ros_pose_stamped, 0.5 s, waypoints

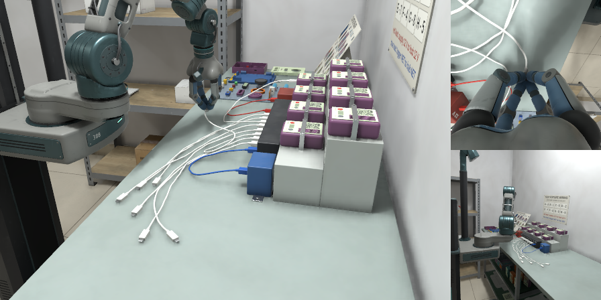R 351 331 868, -2 16 -99, -79 60 12, 5, tips 0 -13 159, 15 0 159, 0 10 159, -9 0 159. Base. Camera 743 -795 1276, -26 86 -44, 96 28 -1
pose: {position: {x: 0.3515, y: 0.3306, z: 0.8681}, orientation: {x: -0.438, y: 0.895, z: 0.078, w: 0.027}}
gripper: {position: 0.0047}
thumb: {thumb_x: 0.0000, thumb_y: -0.0134, thumb_z: 0.1588}
index: {index_x: 0.0146, index_y: 0.0000, index_z: 0.1592}
middle: {middle_x: 0.0000, middle_y: 0.0104, middle_z: 0.1593}
ring: {ring_x: -0.0095, ring_y: 0.0000, ring_z: 0.1593}
base: {forward: 0.0000, left: 0.0000, turn_left: 0.000}

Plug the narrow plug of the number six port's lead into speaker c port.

pose: {position: {x: 0.3760, y: 0.3214, z: 0.9063}, orientation: {x: -0.269, y: 0.956, z: 0.102, w: 0.055}}
gripper: {position: 0.0000}
thumb: {thumb_x: 0.0000, thumb_y: -0.0024, thumb_z: 0.1528}
index: {index_x: -0.0025, index_y: 0.0000, index_z: 0.1502}
middle: {middle_x: 0.0000, middle_y: -0.0067, middle_z: 0.1503}
ring: {ring_x: 0.0075, ring_y: 0.0000, ring_z: 0.1503}
